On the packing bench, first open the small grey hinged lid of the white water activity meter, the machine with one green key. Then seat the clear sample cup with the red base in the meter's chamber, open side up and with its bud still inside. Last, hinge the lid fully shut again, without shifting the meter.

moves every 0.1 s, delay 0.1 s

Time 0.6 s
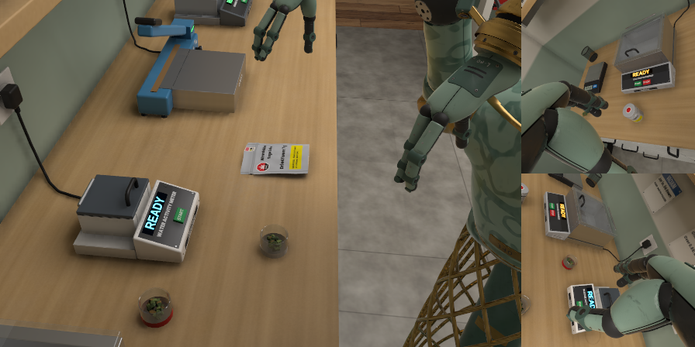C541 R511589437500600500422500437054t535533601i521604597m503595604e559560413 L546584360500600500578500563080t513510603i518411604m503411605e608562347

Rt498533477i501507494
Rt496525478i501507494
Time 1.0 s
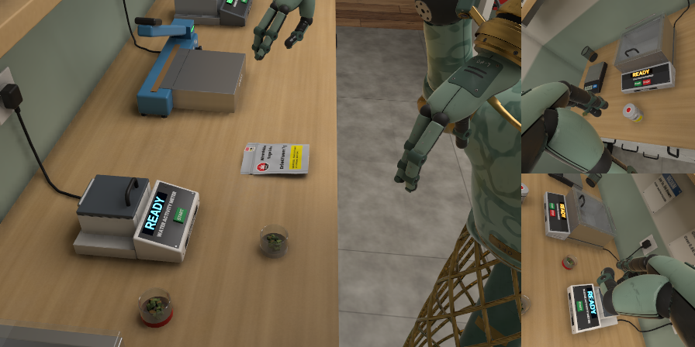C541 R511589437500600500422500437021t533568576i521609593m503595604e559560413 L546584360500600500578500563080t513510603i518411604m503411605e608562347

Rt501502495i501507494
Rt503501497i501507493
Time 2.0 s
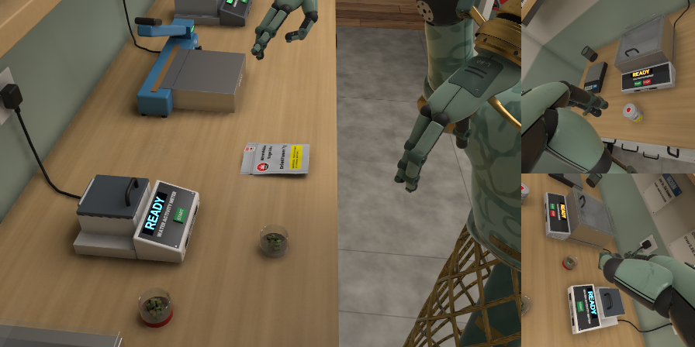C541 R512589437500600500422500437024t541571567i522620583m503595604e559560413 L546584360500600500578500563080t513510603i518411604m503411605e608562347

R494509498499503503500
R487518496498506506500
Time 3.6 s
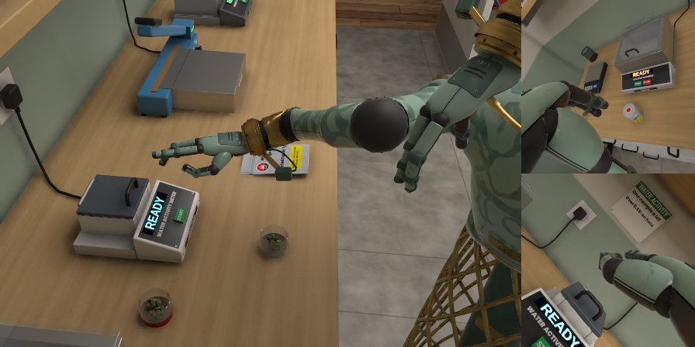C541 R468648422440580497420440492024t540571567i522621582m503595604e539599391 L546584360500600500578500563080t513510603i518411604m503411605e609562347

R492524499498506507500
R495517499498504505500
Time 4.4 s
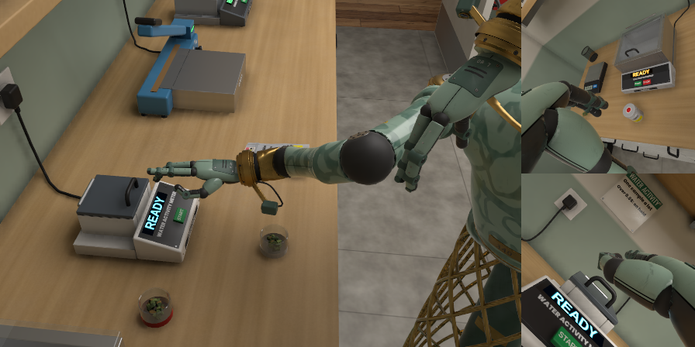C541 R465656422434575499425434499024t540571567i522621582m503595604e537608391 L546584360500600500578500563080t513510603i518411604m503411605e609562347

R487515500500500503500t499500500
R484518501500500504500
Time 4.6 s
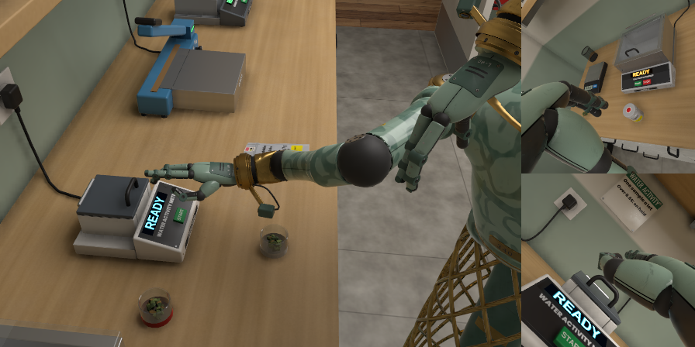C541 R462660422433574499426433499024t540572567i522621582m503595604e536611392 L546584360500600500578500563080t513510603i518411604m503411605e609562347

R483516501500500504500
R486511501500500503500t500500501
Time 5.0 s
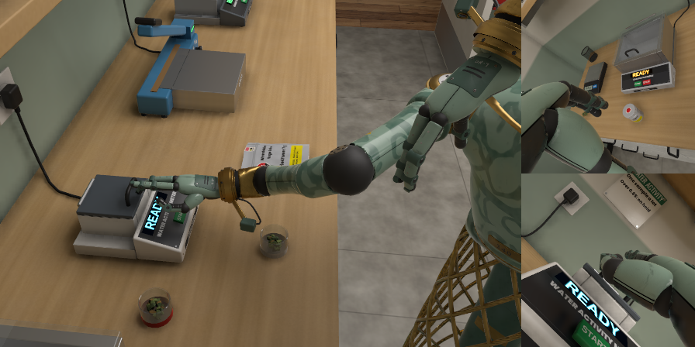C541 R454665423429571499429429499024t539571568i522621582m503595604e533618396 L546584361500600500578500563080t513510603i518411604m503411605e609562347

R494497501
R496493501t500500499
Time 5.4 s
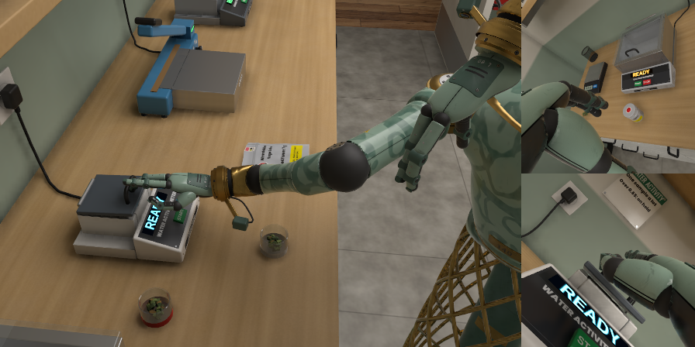C541 R452663423430571499429430499024t539571568i522621582m503595604e532616397 L546584360500600500578500563080t513510603i518411604m503411605e609562347

R496483500500500498500m500501500
R493480501500500497500
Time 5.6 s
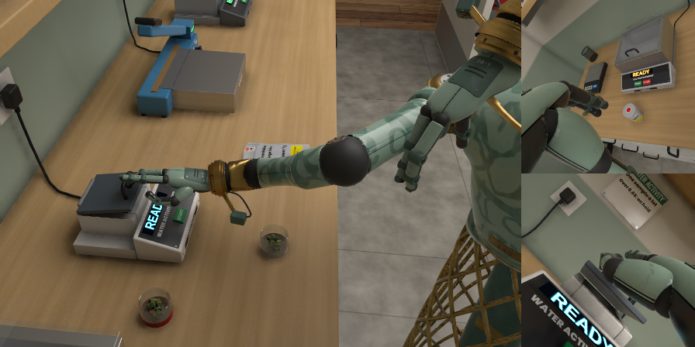C541 R451659423431572499428431499024t539571567i522621582m503595605e531613398 L546584360500600500578500563080t513510603i518411604m503411605e609562347

R491477501500500495500m500502500e497484504
R489477501500500495500e496483507
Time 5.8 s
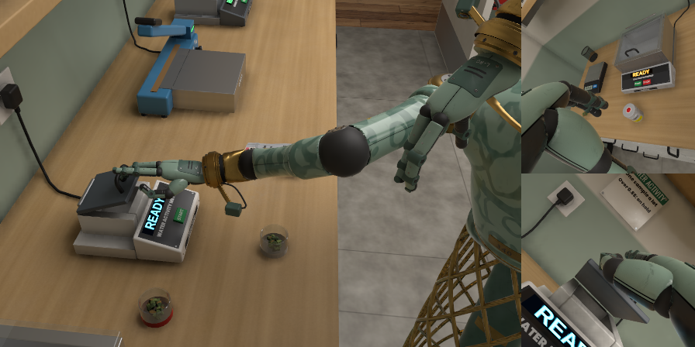C541 R448655423434575499425434499024t540571567i522621582m503595605e531609398 L546584360500600500578500563080t513510603i518411604m503411605e609562347

R487478501501500495500
R484480502501500494500
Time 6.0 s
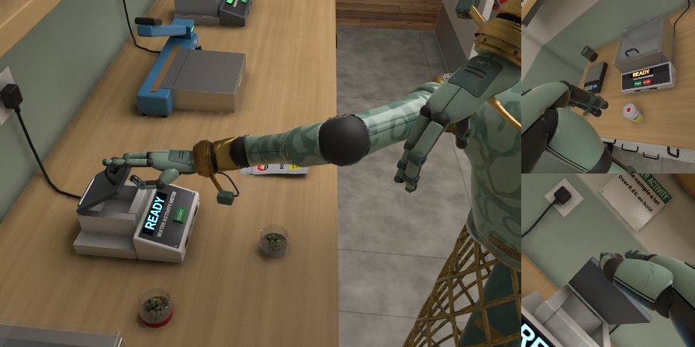C541 R445650424437578499422437499024t540571567i522621582m503596605e530604400 L546584360500600500578500563080t513510603i518411604m503411605e609562347

R482481503500500494500m500500499
R482484502500500494500
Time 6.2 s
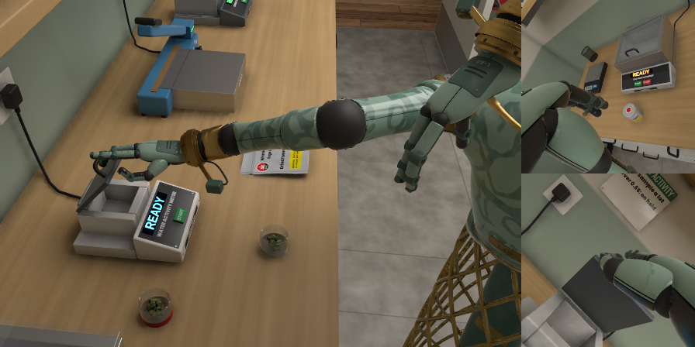C541 R441646424441581499419441499024t540571567i522621582m503596605e528600405 L546584360500600500578500563080t513510603i518411604m503411605e609562347

R482487502500500495500m500500499
R483490502500500497500m500500499
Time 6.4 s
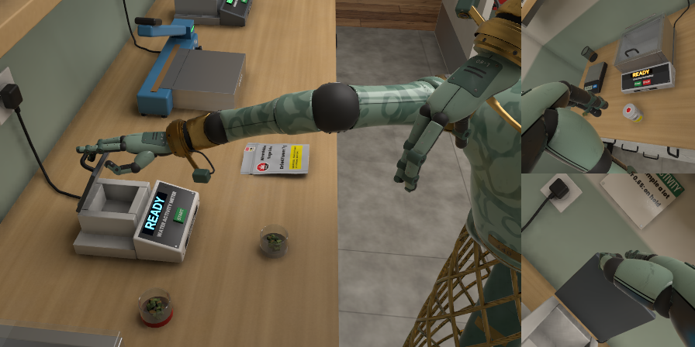C541 R436644425445584499416445499024t540571567i522621582m503595604e526597410 L546584361500600500578500563080t513510603i518411604m503411605e609562347

R484494501500500498500
R486497501m500500501
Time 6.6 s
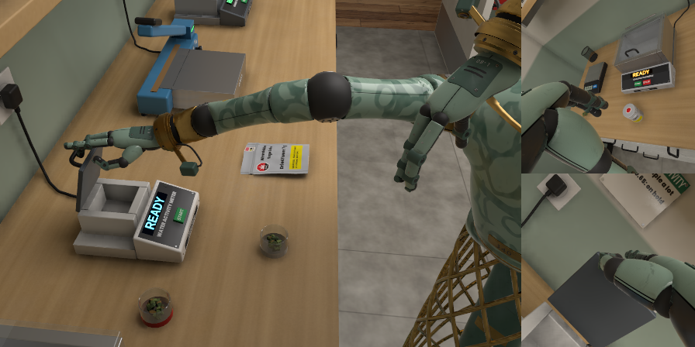C541 R432643425447585499415447499024t540571567i522621582m503595604e525597415 L546584360500600500578500563080t513510603i518411604m503411605e609562347

R489498501
R492499501500499500500
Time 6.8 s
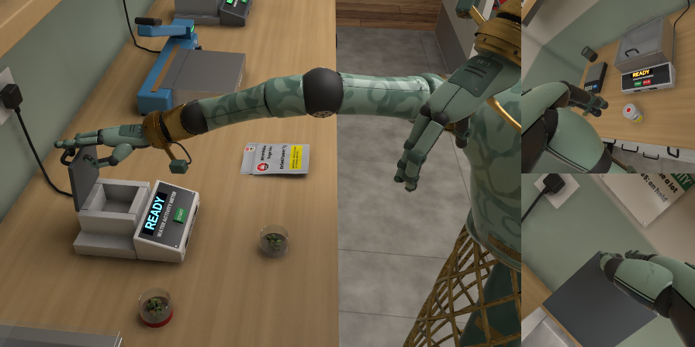C541 R429642425447585499415447499024t539572567i522621582m503595604e523599419 L546584360500600500578500563080t513510603i518411604m503411605e609562347

R495497501
R500493502500500501500
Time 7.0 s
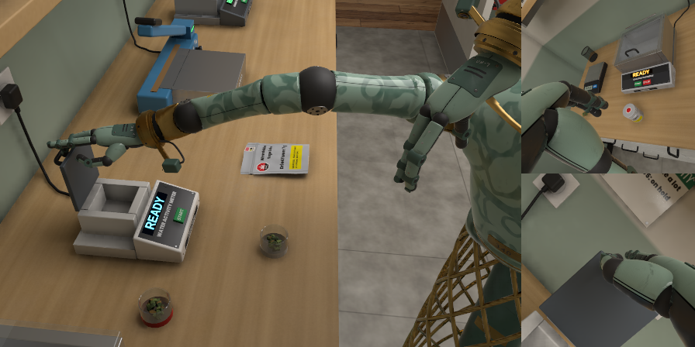C541 R426642426448585499415448498024t539571567i522621582m503595605e522600424 L546584360500600500578500563080t513510603i518411604m503411605e609562347

R505491500
R510489498
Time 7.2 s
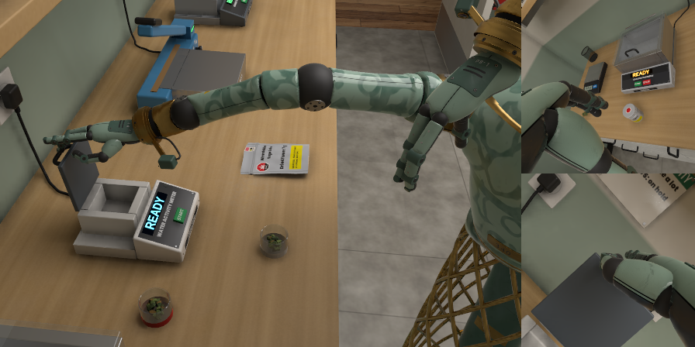C541 R426640426447585499415447498024t539571567i522621582m503595605e522599424 L546584361500600500578500563080t513510603i518411604m503411605e609562347

R514487498
R519489497
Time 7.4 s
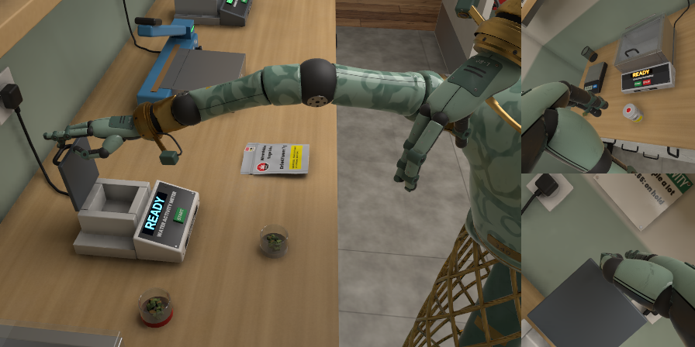C541 R428637426447585499415447498024t539571567i522621582m503595605e523596422 L546584360500600500578500563080t513510603i518411604m503411605e609562346

R523491497
R523493498
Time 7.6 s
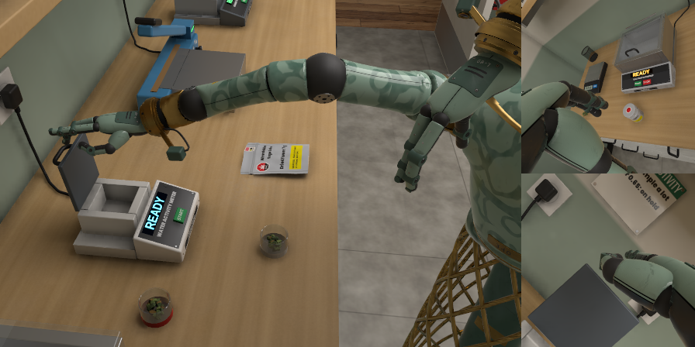C541 R432635425447585499415447498024t540571567i522621582m503595605e526591417 L546584360500600500578500563080t513510603i518411604m503411605e609562347

R521494498
R514497499
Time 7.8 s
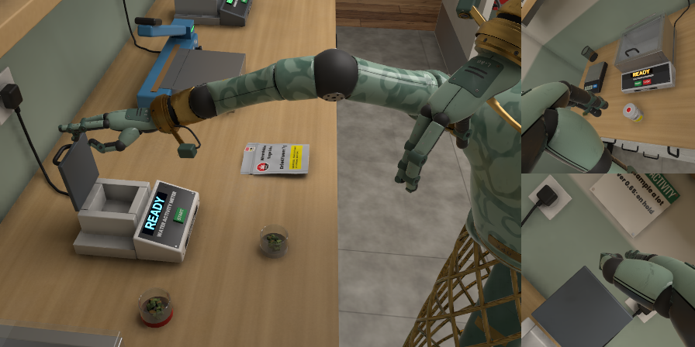C541 R436633425447585499416447498024t540571567i522621582m503595605e528588414 L546584360500600500578500563080t513510603i518411604m503411605e609562347

hold
hold
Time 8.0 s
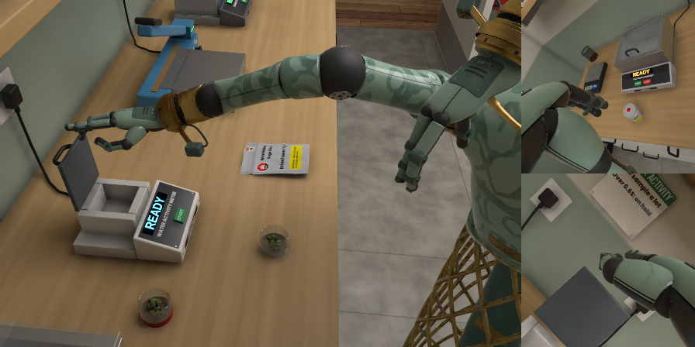C541 R437633425447585499415447498024t540571567i522621582m503595605e529588413 L546584360500600500578500563080t513510603i518411604m503411605e609562347

R502500500
Ri500500499
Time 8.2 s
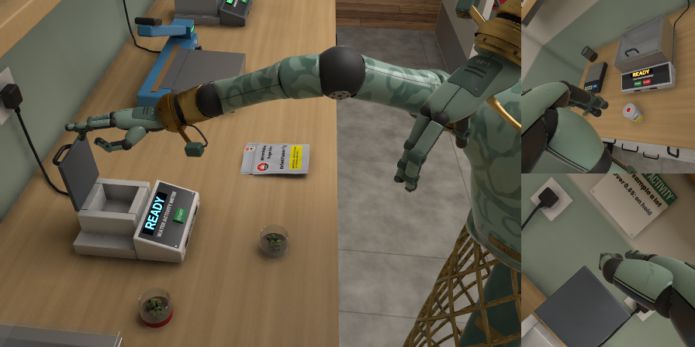C541 R437633425447585499415447498024t540571567i522621582m503595605e529588413 L546584361500600500578500563080t513510603i518411604m503411605e609562347

Rt505496505i499497504m500494501
Rt507476524i495487512m500470497
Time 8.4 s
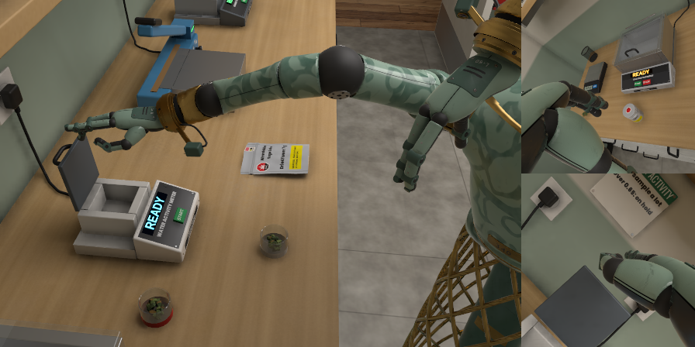C541 R437633425447585499415447498023t541571568i522619583m503594605e529587413 L546584360500600500578500563080t513510603i518411604m503411605e609562347

Rt493447537i492477518m501449480
Rt473433531i493475516m501454464
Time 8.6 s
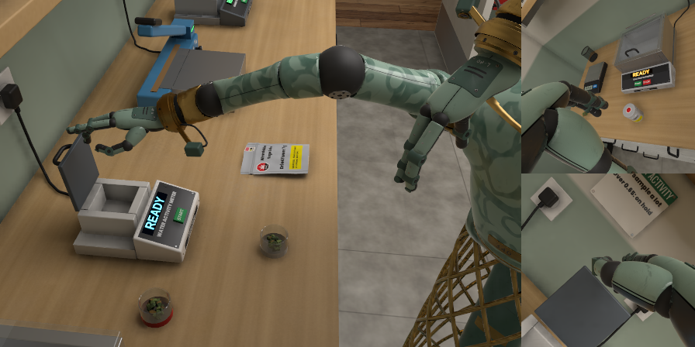C541 R437633425447585499415447498023t547551590i517609593m504564601e529587413 L546584360500600500578500563080t513510603i518411604m503411605e609562347

Rt467442514i496480511m501473463
Rt476463500m500491480
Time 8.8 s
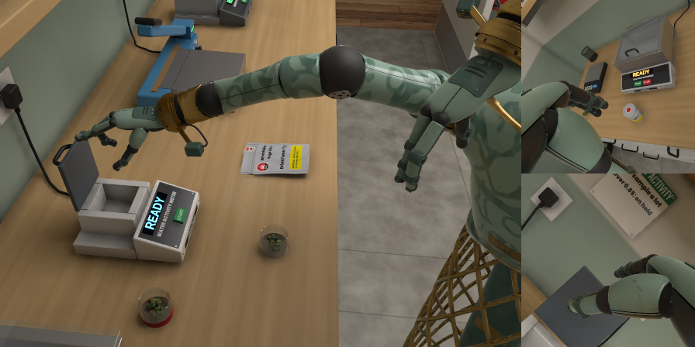C541 R437633425447585499415447498045t525508607i514592603m504539573e529587413 L546584360500600500578500563080t513510603i518411604m503411605e609562347

Rt491481496m501497491
Rt495492498i499500500m500499495
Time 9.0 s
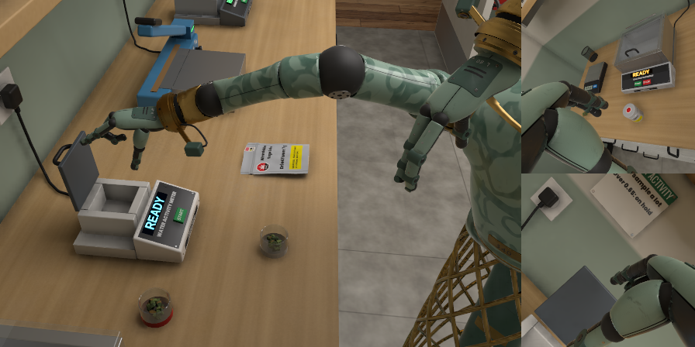C541 R437633425447585499415447498057t515493604i513589604m505537566e529587413 L546584360500600500578500563080t513510603i518411604m503411605e609562347

R504500499
R508501493497501499500
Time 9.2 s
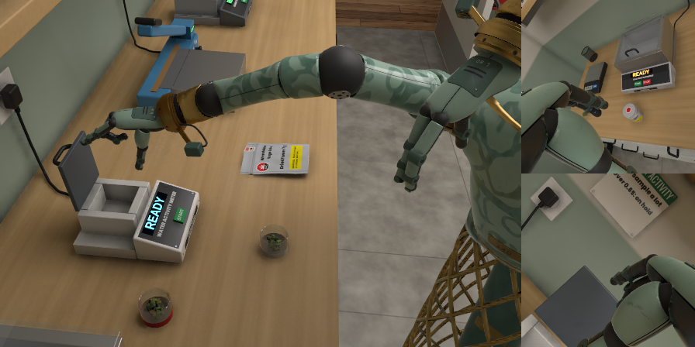C541 R437633425447585499415447498060t513490603i513589604m505537563e529587413 L546584360500600500578500563080t513510603i518411604m503411605e609562347

R513503486493503497500
R518505478490504494500
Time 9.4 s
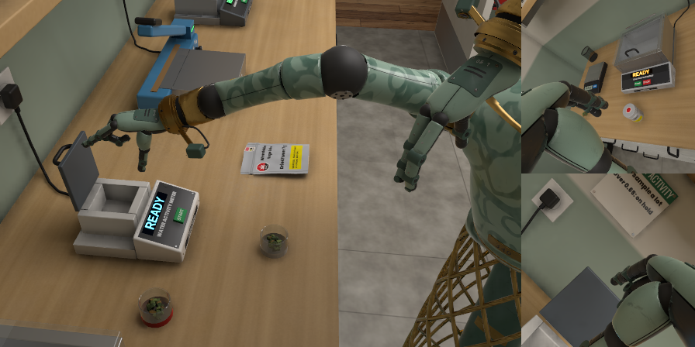C541 R439634422449586496414449503060t513490603i513589604m505537562e530586411 L546584361500600500578500563080t513510603i518411604m503411605e609562347

R521507472488505493500e509493489
R523508470486505492500e509494489
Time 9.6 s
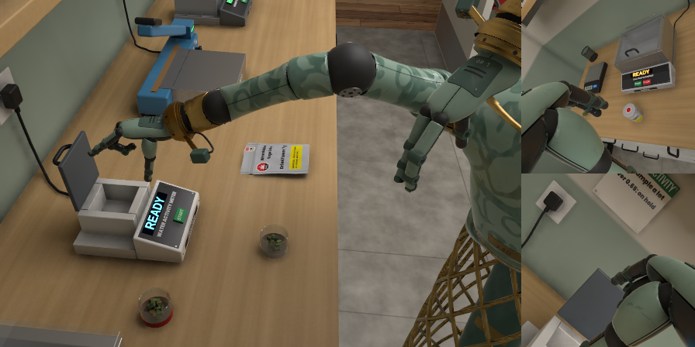C541 R444636415453588490412454511060t513490603i513589604m505537562e533584408 L546584360500600500578500563080t513510603i518411604m503411605e609562347

R523510470485505492500
R522511471486505492500
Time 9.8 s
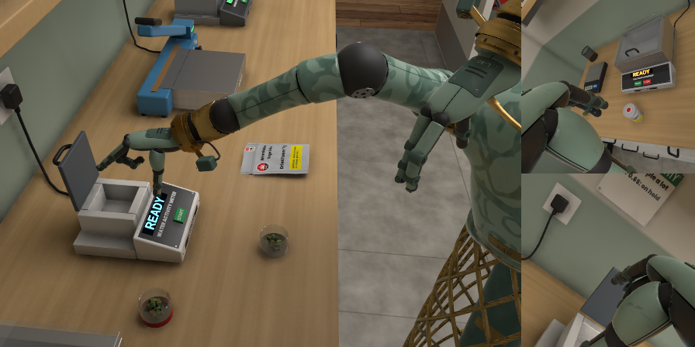C541 R448638408457588481410461519060t512490603i513589604m505537562e535582405 L546584360500600500578500563080t513510603i518411604m503411605e609562347

R522513472486505491500
R521516473485505491500
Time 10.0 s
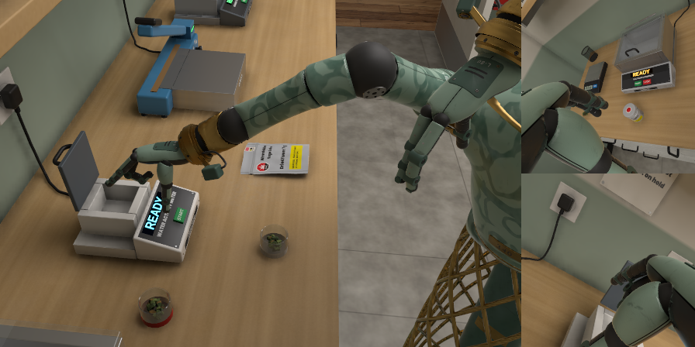C541 R453641402462589473409469527060t512490603i513589604m505537562e537581404 L546584360500600500578500563080t513510603i518411604m503411605e609562347

R521518474486505492500
R520520475486505492500
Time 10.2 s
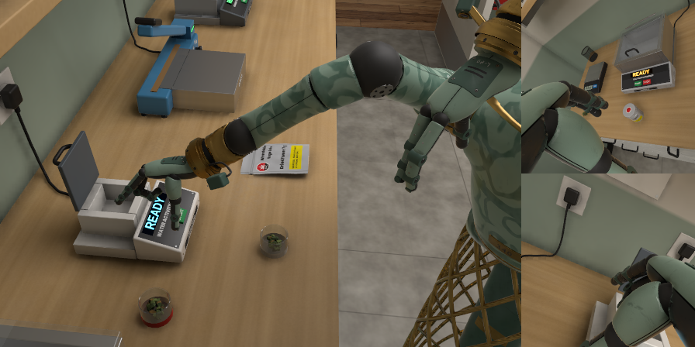C541 R457645396466587465408478533060t512490603i513589604m505537562e539581402 L546584361500600500578500563080t513510603i518411604m503411605e609562347

R519522476486505492500
R516520479488504493500
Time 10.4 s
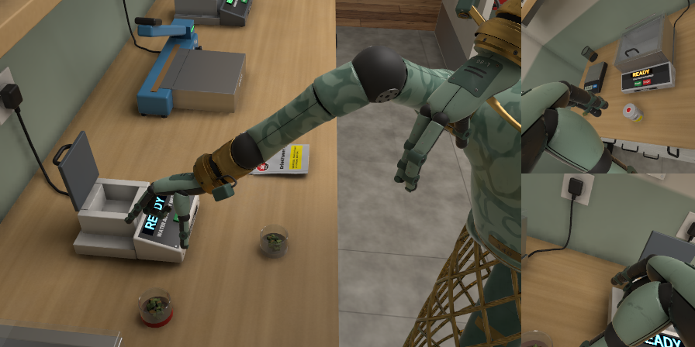C541 R461650390469585457409487539060t512490603i513589604m505537562e539582400 L546584360500600500578500563080t513510603i518411604m503411605e609562347

R514517483490504494500
R511514488492503495500
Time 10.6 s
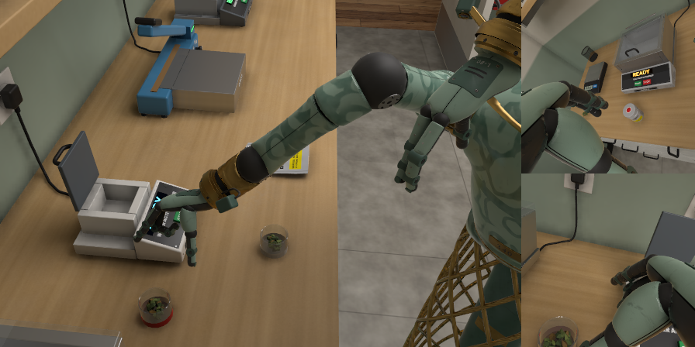C541 R463654386472583451410494543060t512490603i513589604m505537562e539584399 L546584360500600500578500563080t513510603i518411604m503411605e609562347

R509510491494502496500
R506504495
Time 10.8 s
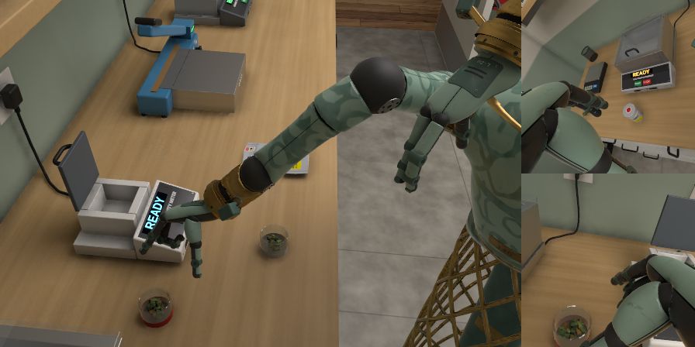C541 R465656383473581448410499544060t512490603i513589604m505537562e538584399 L546584360500600500578500563080t513510603i518411604m503411605e609562347

hold
R502500500
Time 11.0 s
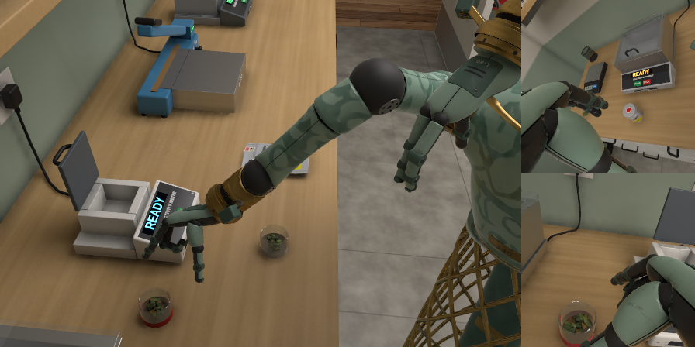C541 R465656383474581448410500545060t512490603i513589604m505537562e539584399 L546584360500600500578500563080t513510603i518411604m503411605e609562347

hold
R501501500t500508501i500496501
R496507497t500509501i500490501
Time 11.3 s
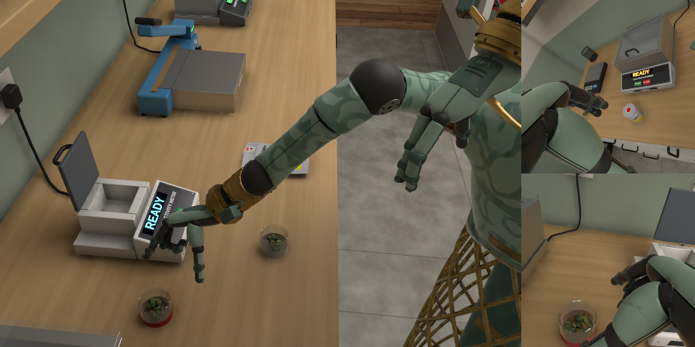C541 R465657383474581448410500544060t512490603i513589604m505537562e538585399 L546584360500600500578500563080t513510603i518411604m503411605e609562347

R490514494i500492501
R487517492i500497501
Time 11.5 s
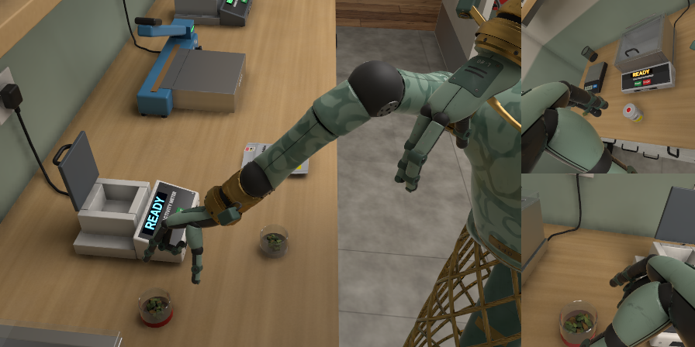C541 R464659382474581448410500544049t513497604i513582605m505537562e536589399 L546584360500600500578500563080t513510603i518411604m503411605e609562347

R488518492t500507501i500494501m500500499
R491518493t500501500i500498500m500500501
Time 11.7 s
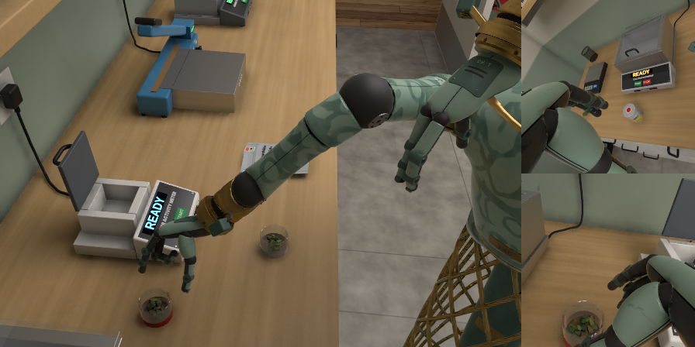C541 R460663380474581448410500544047t513499604i513581606m505537562e534594399 L546584360500600500578500563080t513510603i518411604m503411605e609562347

R495517495499500501500m500500501
R499514496
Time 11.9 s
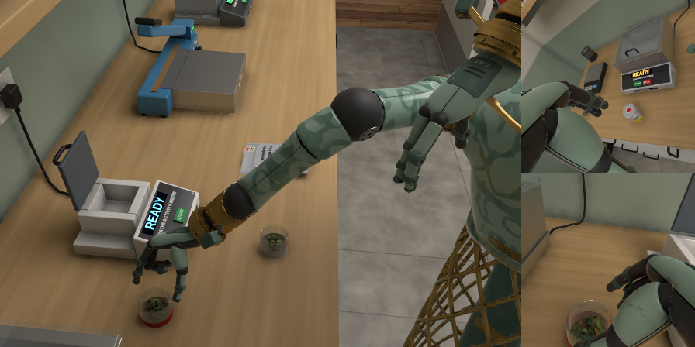C541 R458667379474581448410500544043t513501605i513577606m505537562e533598398 L546584360500600500578500563080t513510603i518411604m503411605e609562347

R501511497
R502506498i500501500
